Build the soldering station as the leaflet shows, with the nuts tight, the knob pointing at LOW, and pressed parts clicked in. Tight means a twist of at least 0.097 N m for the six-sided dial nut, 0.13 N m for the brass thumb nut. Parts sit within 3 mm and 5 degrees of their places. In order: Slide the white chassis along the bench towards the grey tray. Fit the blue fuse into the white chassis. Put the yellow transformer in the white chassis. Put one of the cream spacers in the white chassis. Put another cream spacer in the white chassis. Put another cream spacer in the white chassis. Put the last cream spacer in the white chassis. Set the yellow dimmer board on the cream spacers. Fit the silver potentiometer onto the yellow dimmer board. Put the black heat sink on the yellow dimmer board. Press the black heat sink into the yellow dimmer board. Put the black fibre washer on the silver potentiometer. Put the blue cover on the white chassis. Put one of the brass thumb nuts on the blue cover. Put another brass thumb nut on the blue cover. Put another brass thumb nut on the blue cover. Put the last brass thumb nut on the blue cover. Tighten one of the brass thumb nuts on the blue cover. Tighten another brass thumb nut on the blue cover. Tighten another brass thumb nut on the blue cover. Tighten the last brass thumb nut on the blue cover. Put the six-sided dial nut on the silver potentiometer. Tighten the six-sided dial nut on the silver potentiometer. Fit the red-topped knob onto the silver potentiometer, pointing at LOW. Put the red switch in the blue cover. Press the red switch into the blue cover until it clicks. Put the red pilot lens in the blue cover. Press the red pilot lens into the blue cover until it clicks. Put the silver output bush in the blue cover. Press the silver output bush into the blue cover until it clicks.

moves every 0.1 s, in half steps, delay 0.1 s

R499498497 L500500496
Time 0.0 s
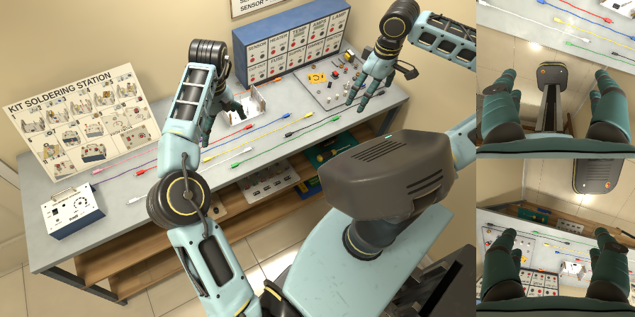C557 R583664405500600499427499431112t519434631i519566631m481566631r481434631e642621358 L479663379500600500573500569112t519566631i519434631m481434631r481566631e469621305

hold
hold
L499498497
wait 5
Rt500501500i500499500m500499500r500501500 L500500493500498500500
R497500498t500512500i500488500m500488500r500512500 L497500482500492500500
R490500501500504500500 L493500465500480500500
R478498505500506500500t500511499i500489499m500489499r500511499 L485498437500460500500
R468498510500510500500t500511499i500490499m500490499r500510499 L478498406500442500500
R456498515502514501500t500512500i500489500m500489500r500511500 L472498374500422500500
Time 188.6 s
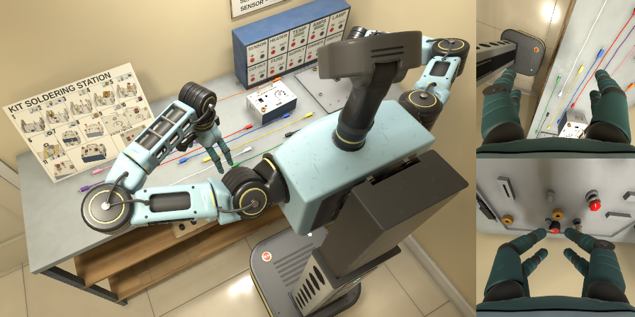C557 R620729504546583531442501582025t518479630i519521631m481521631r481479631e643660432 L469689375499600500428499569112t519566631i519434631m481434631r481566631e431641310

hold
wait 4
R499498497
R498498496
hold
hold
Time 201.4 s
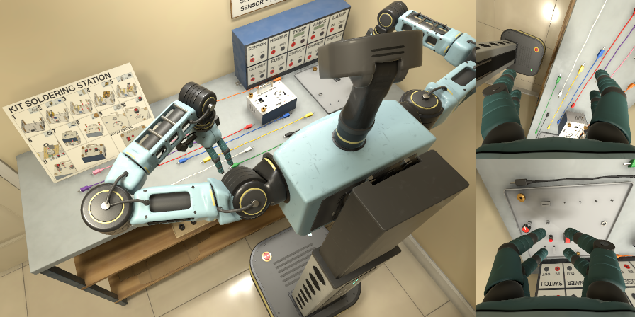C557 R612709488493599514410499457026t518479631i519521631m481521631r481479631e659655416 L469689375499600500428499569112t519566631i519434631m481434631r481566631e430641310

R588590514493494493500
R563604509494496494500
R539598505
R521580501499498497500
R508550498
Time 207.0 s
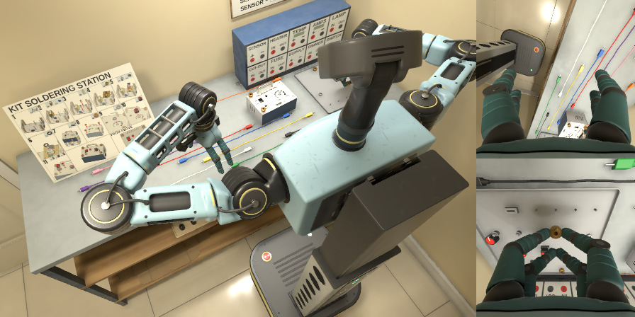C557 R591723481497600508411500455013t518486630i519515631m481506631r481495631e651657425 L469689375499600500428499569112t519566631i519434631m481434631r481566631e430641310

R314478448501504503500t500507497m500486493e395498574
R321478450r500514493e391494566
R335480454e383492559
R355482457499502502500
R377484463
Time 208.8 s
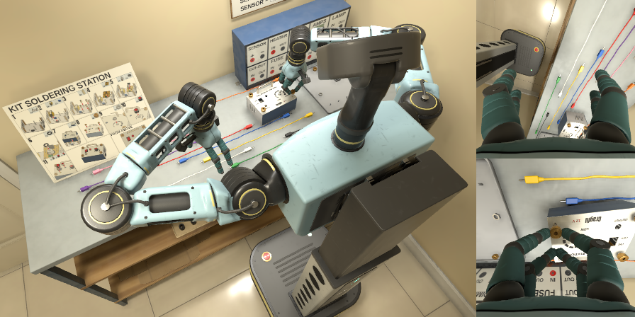C557 R538717467496600508410500457013t518486631i519515631m481507631r481495632e615656444 L469689375499600500428499569112t519566631i519434631m481434631r481566631e431641310

hold
hold
hold
R501502498502502501500
R501506498504502500500
R499510497
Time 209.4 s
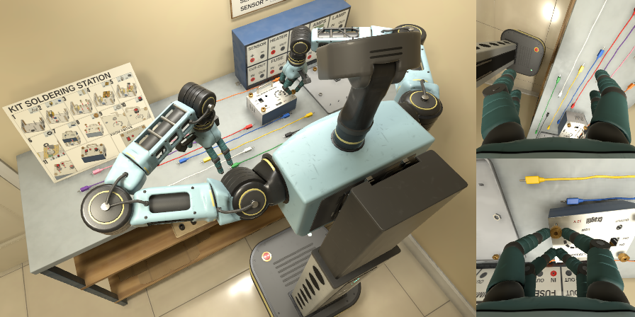C557 R539717467496600508410500457013t518486631i519515631m481507631r481495632e615656444 L469689375499600500428500569112t519566631i519434631m481434631r481566631e431641310

R500512496504500500500
R500514496
R501514498
R501514498
R503510499
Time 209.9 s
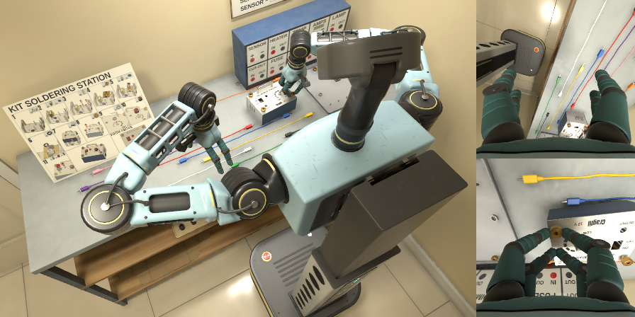C557 R539720467496599510409501458013t518486631i519515631m481507631r481495632e615657444 L469689375499600500428499569112t519566631i519434631m481434631r481566631e431641310

R501506498
Rm500492496r500508496
Rt500505498i500494498m500491496r500510496
R501498498t500506498i500493498m500489495r500511495
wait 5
R503500499500520500500
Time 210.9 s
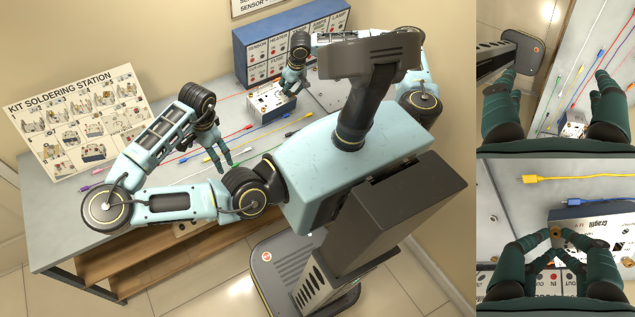C557 R539721467496599510409501458012t518486631i519514630m481506631r481495632e616658444 L469689375499600500428499569112t519566631i519434631m481434631r481566631e431641310

R506500501498546499500
R511500502498580499500
R516500501497606501500i500492497
R518500497497624501500t500507497i500491497m500488494r500513494e494500501
R520500494497634501500t500509496i500490496m500486493r500514493
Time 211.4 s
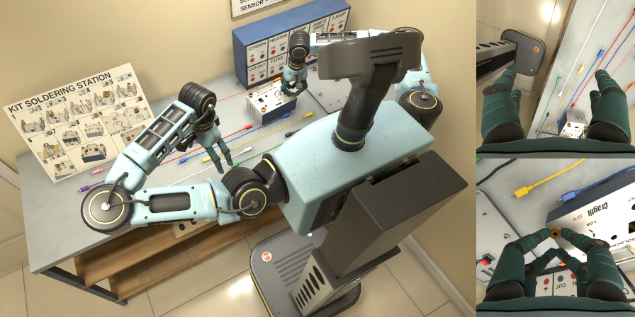C557 R541721467501600510400501500012t518486631i519514630m481506631r481495632e615658444 L469689375499600500428499569112t519566631i519434631m481434631r481566631e431641310

R520500491499636502500i500489496
R517500487499638502500
R514500485500638500500t500508497
R513498482500638500500e497502501
R508498479500638500500e497500501
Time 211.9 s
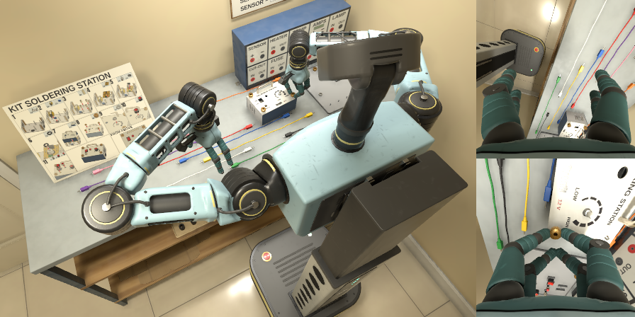C557 R544721465507600505440500580012t518486630i519514630m481506631r481495632e614659444 L469689375499600500428499569112t519566631i519434631m481434631r481566631e431642310

R505500480500638500500
R502500478500638500500
R498500477500638500500
R494500480500638500500
R491498480500638500500e501506498
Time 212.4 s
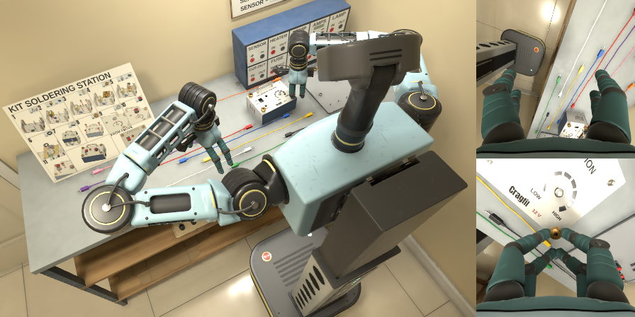C557 R545721461508600497530500595012t518486630i519514631m481506631r481495632e614660444 L469689375499600500428499569112t519566631i519434631m481434631r481566631e431642310

R487498483500638500500e501504498
R486500484499636502500e500498500
R486500489499618502500e500502500
R488498493500594500500
R492498495500560500500
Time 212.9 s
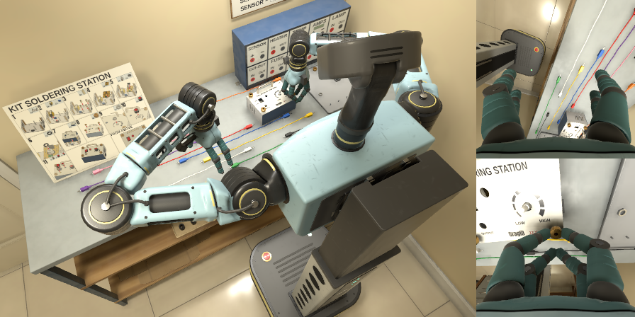C557 R542721458503600492593500537012t518487630i519515631m481506631r481495632e615661444 L469689375499600500428500569112t519566631i519434631m481434631r481566631e431641310

hold
hold
hold
hold
hold
Rt500505498i500491497m500489495r500511495
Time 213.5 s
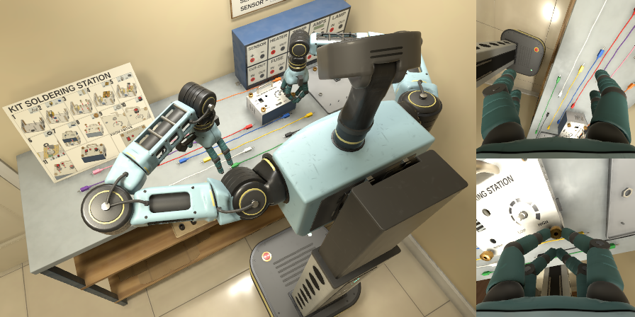C557 R541721458501600491598500518013t518486631i519515631m481507631r481495632e615662444 L469689375499600500428499569112t519566631i519434631m481434631r481566631e431641310

Rt500502500i500497499m500496499r500504499
Rt500499500i500501500m500501500r500499500
R501500498t500497500i500503500m500503500r500497500
Rt500495500i500505500m500505500r500495500
Rt500493500i500507500m500511499r500487499
Rt500497500i500505500
Ri500499500
R503496499
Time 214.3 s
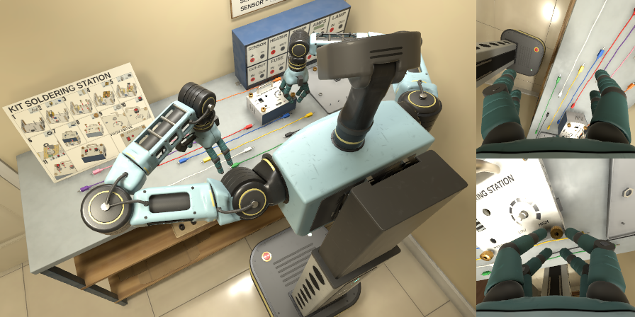C557 R541721458501600491598500518026t518480631i519522631m481516631r481484632e615662444 L469689375499600500428500569112t519566631i519434631m481434631r481566631e431641310

R501486498
R503474499
R503462502500494500500
R506460506498488499500t500499500i500501500m500502500r500498500
R509468515496474500500
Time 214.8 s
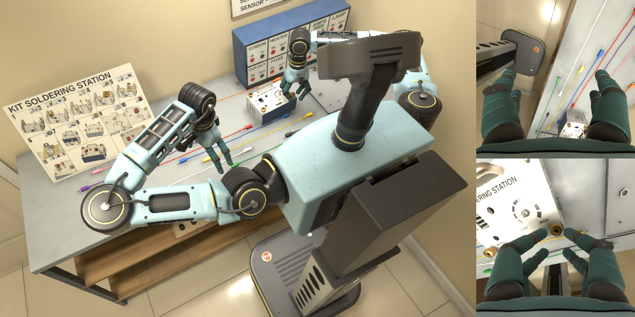C557 R541718458501600491598500519023t518480631i519520631m481519631r481480631e615661444 L469689375499600500428500569112t519566631i519434631m481434631r481566631e431641310

R513482525494460499500r500499500
R516492536492442497500i500501500
R520498543492428495500
R524498553491412492500
R530498558490400489500e465490504
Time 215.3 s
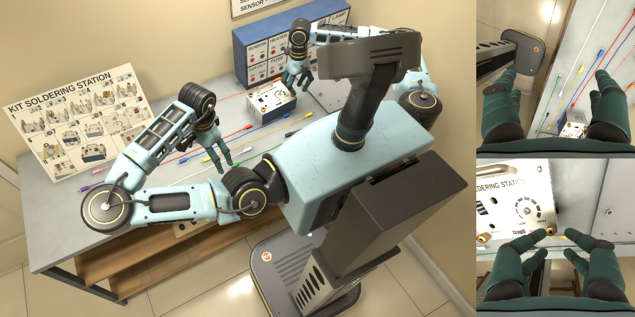C557 R544714464506599488589501546025t518480631i519521631m481521631r481479631e613659444 L469689375499600500428499569112t519566631i519434631m481434631r481566631e431641310

R533498565490390486500e460486503
R534500571491382485500e455484505
R534500573493374484500
R537498577496368481500
R540498579501362479500
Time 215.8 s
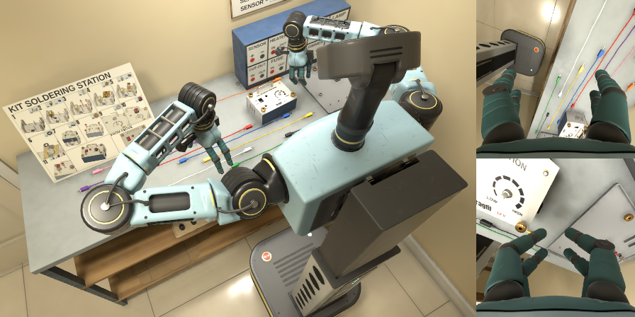C557 R550714477522597492534500594025t518479631i519521631m481521631r481479631e605657445 L469689375499600500428499569112t519566631i519434631m481434631r481566631e431641310

R542498580504360479500e510484499
R542498580508358479500e532482498
R543498579512360481500e552484497
R543498579515362483500e575486490
R542500576516366486500
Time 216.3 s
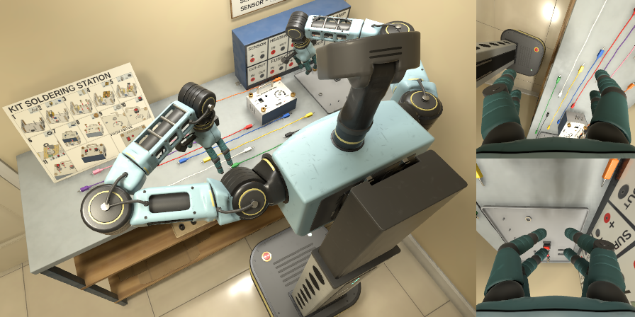C557 R558714494530593521443500582025t518479631i519521631m481521631r481479631e608654445 L469689375499600500428500569112t519566631i519434631m481434631r481566631e431641310

R542500573518370490500
R540498568519378493500
R539498562519386496500
R535500557517396499500
R531510552516410501500
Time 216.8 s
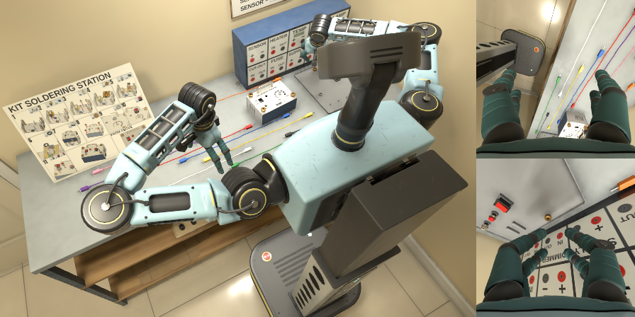C557 R565714509505588547400500510025t518479631i519521631m481521631r481479631e626654441 L469689375500600500428500569112t519566631i519434631m481434631r481566631e431641310

R528522546512422503500e542512481
R523548535512440503500e525520487
R518568528510454504500e507524497
R511574516505472503500
R506566509503484502500
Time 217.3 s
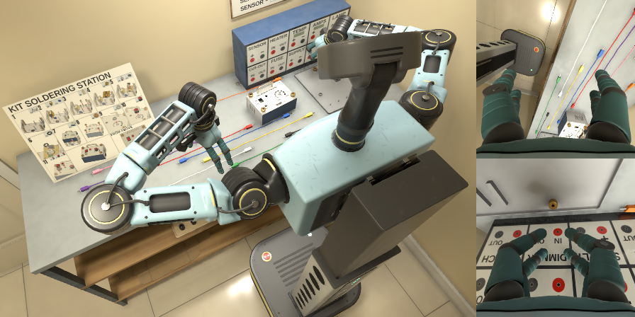C557 R570721518478584550409501459025t518479631i519521631m481521631r481479631e634657437 L469689375499600500428499569112t519566631i519434631m481434631r481566631e431641310

R502546501
hold
hold
hold
hold
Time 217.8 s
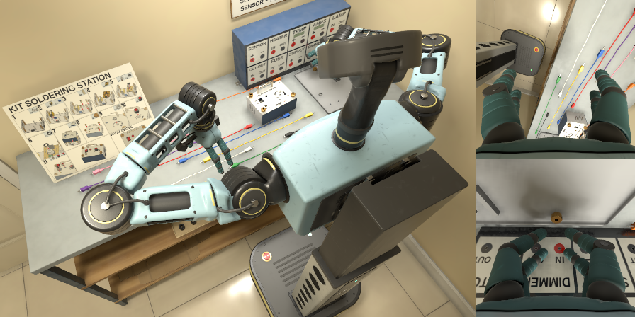C557 R570729519474583549412500453025t518479631i519521631m481521631r481479631e634660438 L469689375499600500428499569112t519566631i519434631m481434631r481566631e431641310

hold
R501510498
R499522497
R498532496499500502500
R498534496
R498524496
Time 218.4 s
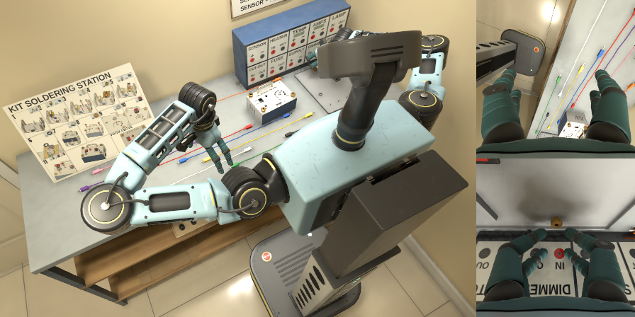C557 R570732519474583549412500453025t518479631i519521631m481521631r481479631e633661438 L469689375499600500428499569112t519566631i519434631m481434631r481566631e431641310

R499514497
hold
Rt500504500i500495500m500496500r500505500
hold
Rt500504500i500495500m500496500r500505500
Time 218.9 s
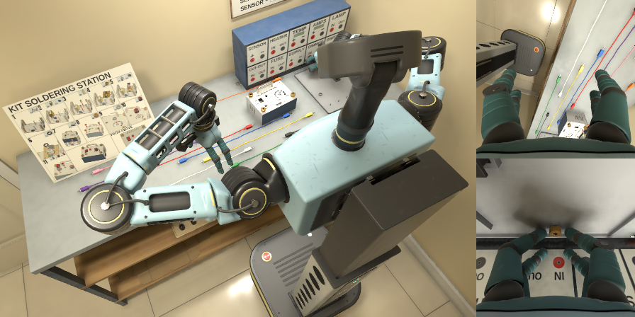C557 R570736519473583549412500453024t518480631i519520631m481520631r481480631e632663438 L469689375499600500428499569112t519566631i519434631m481434631r481566631e431641310

Rt500504500i500495500m500496500r500505500
Rt500504500i500495500m500496500r500505500
Rt500499500i500499500m500496500r500505500
Rm500496500r500505500
Ri500500499m500496500r500505500
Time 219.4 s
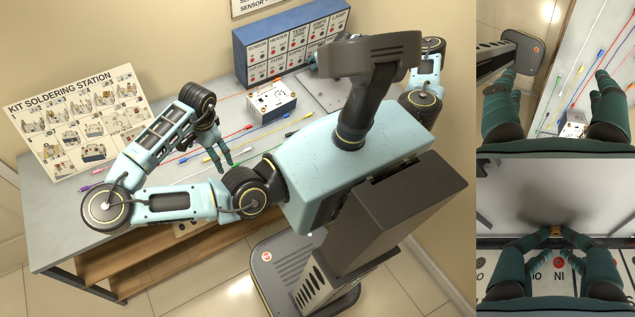C557 R570736519473583549412499453015t518484631i519516632m481514631r481487631e632663438 L469689375499600500428499569112t519566631i519434631m481434631r481566631e431641310

Rm500496500r500505500
Rm500496500r500505500
Rm500496500r500504500
Rm500496500
Rt500501500i500498500m500499500r500502499
